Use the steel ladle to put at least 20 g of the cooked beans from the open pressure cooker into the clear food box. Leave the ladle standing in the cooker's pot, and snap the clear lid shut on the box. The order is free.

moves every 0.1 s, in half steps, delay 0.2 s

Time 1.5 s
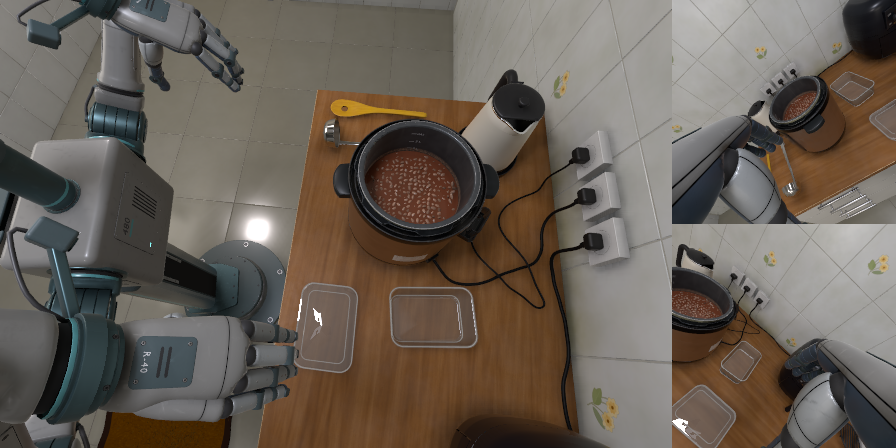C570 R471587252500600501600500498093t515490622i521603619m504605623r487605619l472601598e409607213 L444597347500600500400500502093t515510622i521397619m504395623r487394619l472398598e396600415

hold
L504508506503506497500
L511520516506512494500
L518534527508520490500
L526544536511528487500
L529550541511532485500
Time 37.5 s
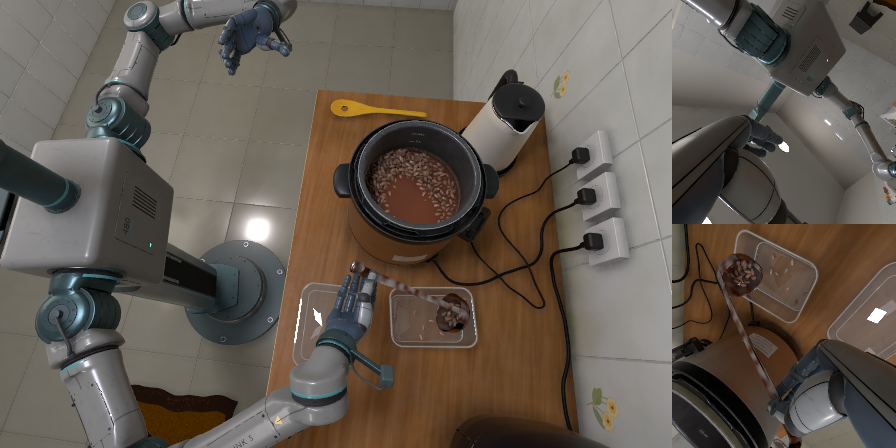C570 R511651279528500596520598495000t518540622i520556621m505548623r489547617l473551606e414649200 L457624387539474412592504540093t515510622i522396619m504395623r487395620l472398598e378648440

R481540487492490473500
R481540487492492475500
R481542489492492473500
R485544491492492473500
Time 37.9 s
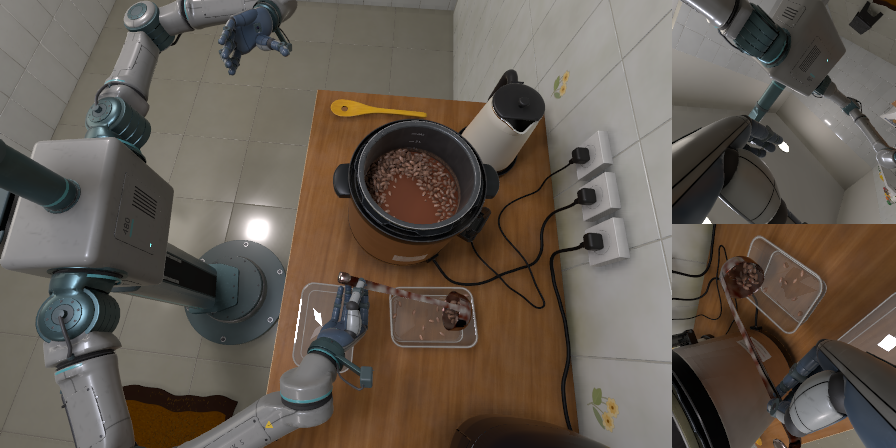C570 R507659276521500598538592492000t518540622i520556621m505548623r489547617l473551606e408651197 L457624387540474412592505540093t515510622i522396619m504395623r487395620l472398598e378648440

R489546493494492472500i499475488m500497498
R491546493494494470500
R493546492494496470500
R494546494494496470500
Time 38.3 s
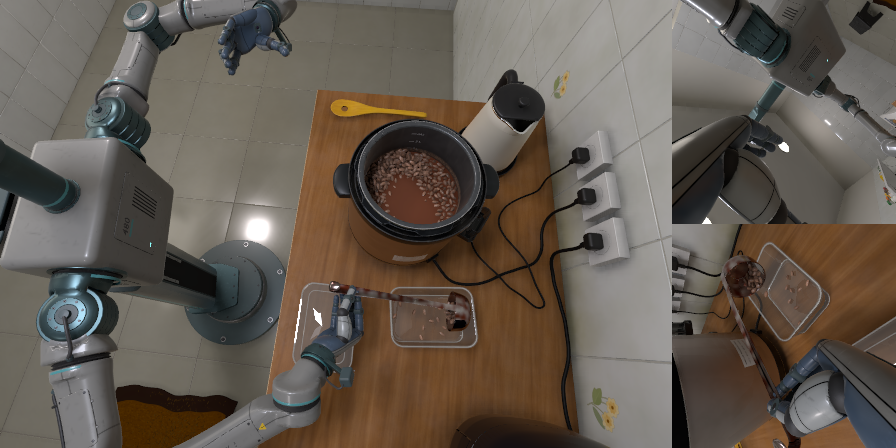C570 R503669274515502599555583490000t518540622i520556621m505548623r489547617l473551606e402653195 L457624387540474412592504540093t515510622i522396619m504395623r487395620l472398598e378648440

R494546494496496472500
R494538496496498476500t493532480m500497499
R496528496497498480500
R498516496
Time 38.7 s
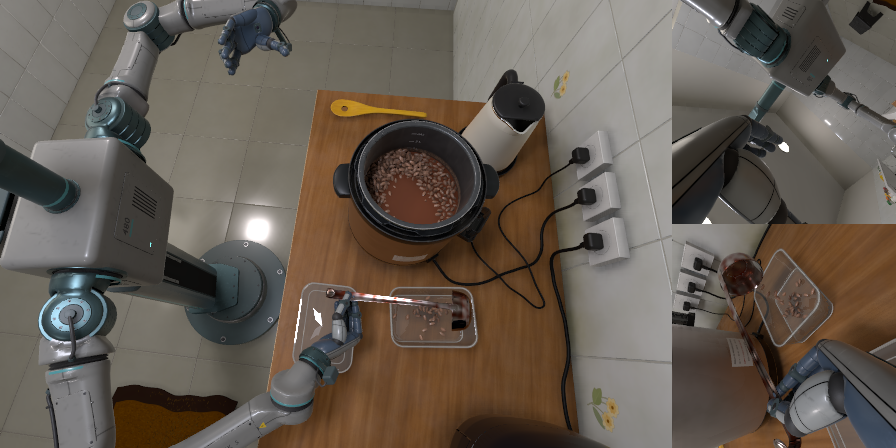C570 R502680273512503599573567489000t518540622i520556621m504548623r489547617l473551606e398654194 L457624387540474412592504540093t515510622i522396619m504395623r487395620l472398598e378648440

R500506498500500496500
hold
hold
hold
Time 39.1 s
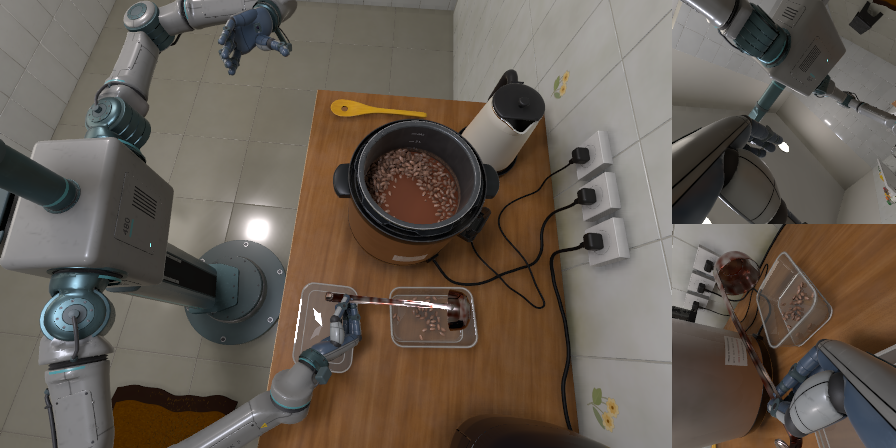C570 R501683272512503599578562489000t518540622i520556621m504549623r489547617l473551606e397655194 L457624387540474412592504540093t515510622i522396619m504395623r487395620l472398598e378648440

hold
R500498502
R498496502
hold
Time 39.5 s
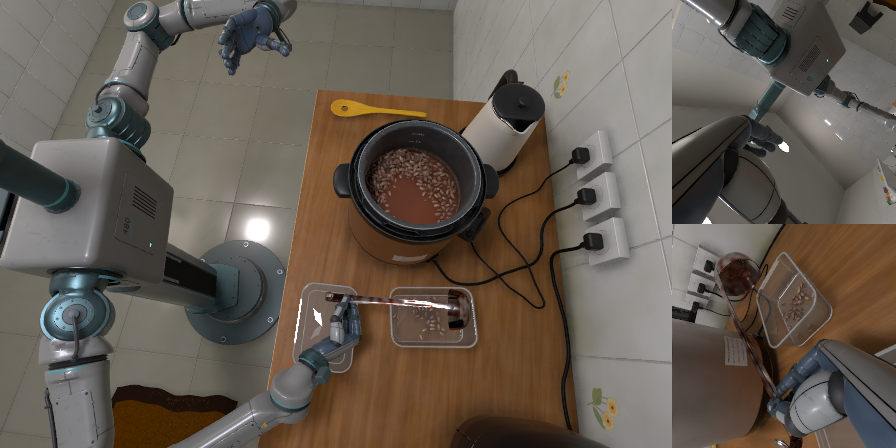C570 R501683272512503599577562489000t518541622i520556621m504549623r489547617l473551606e397655194 L457624387540474412592505540093t515510622i522396619m504395623r487395620l472398598e378648440

R500498500
hold
hold
R504486502502502506500
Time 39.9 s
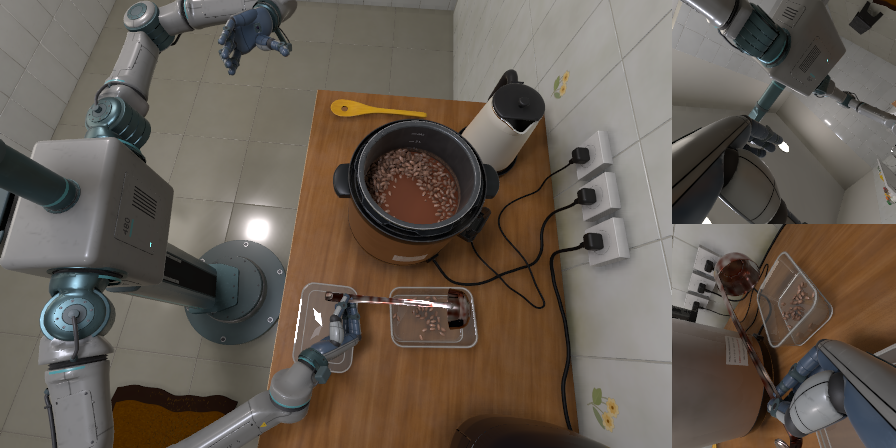C570 R501683273512503599577562489000t518541622i520556621m504549623r489547617l473551606e397655194 L457624387540474412592504540093t515510622i522396619m504395623r487395620l472398598e378648440

R506470506505504518500
R511458507506506526500t493532480m500498499
R513450509506506532500
R513446509508506533500i499476489e525500508
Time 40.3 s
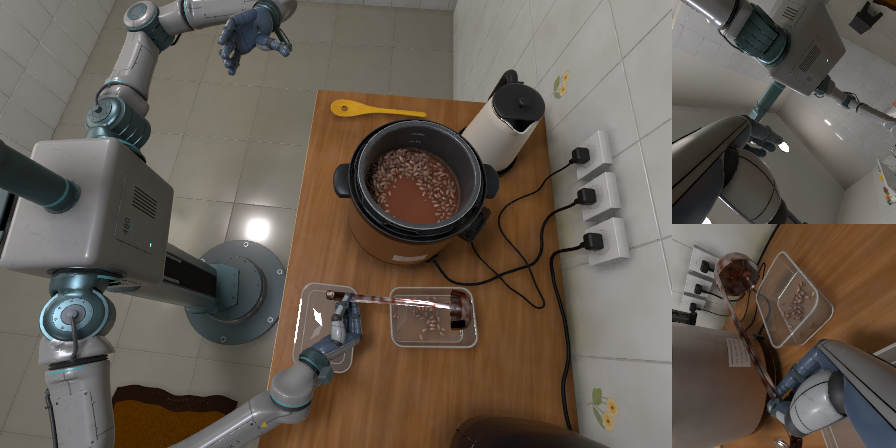C570 R502679273514501599571570489000t518541622i520556621m504549623r489547617l473551606e399654194 L457624387540474412592504540093t515510622i522396619m504395623r487395620l472398598e378648440

R513446509508508533500
R513446509508508533500
R513444509508506533500t493532481i499474488
R513444511508506533500
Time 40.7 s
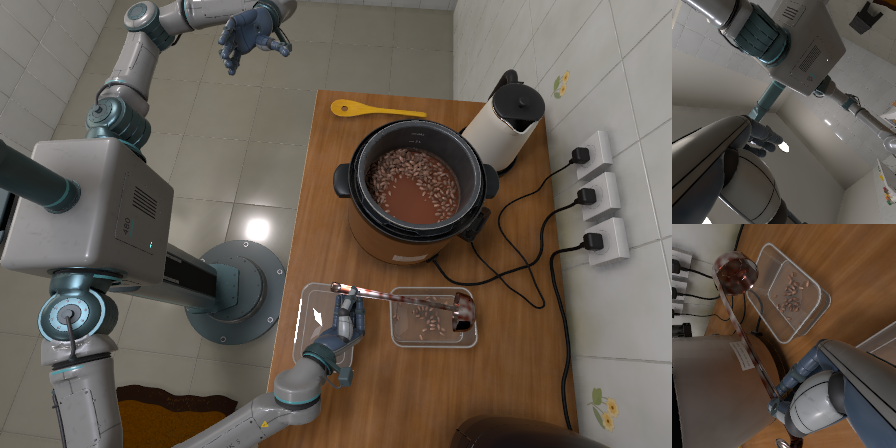C570 R505667275519500598550586491000t517541622i520556621m504549623r489547617l473551606e405653196 L457624387540475412592505540093t515510622i522396619m504395623r487395620l472398598e378648440

R515444511508506533500
R515446509508506533500
R513446509508508531500
R515448509508508531500
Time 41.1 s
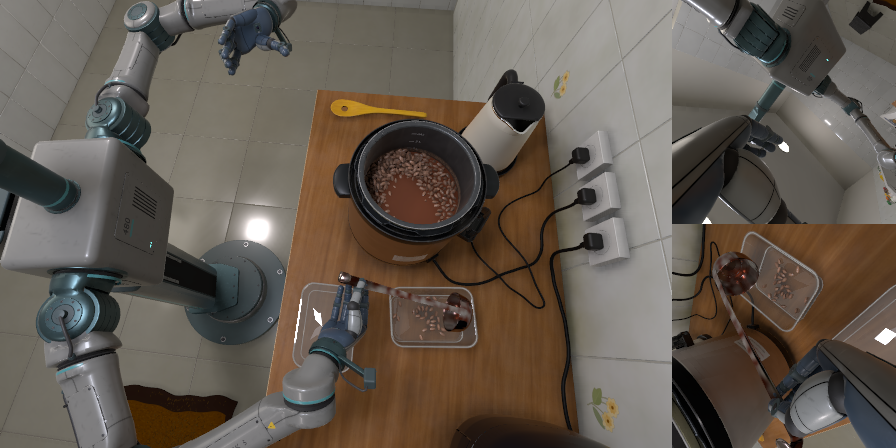C570 R509655277524499597524597495000t517541622i520556621m504549623r489547617l473551606e414650200 L457624387540474412592505540093t515510622i522396619m504395623r487395620l472398598e378648440

R517448509510508531500
R523450510512512529500
R529452508512516527500
R535454507514520525500
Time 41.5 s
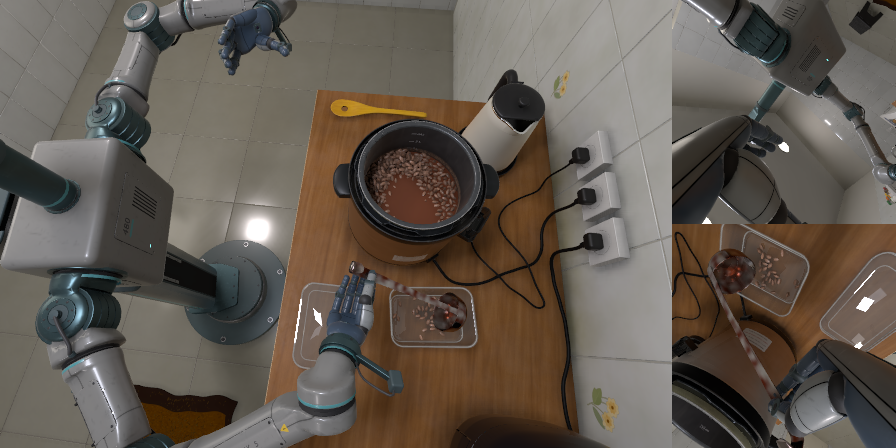C570 R512644279531499595498600502000t517541622i520556621m504550624r489547617l473551606e422646206 L457624387540474412592504540093t515510622i522396619m504395623r487395620l472398598e378648440

R537454507516522523500
R537456507516522523500
R538456505516522523500
R539456507516522523500t494531481m501494498
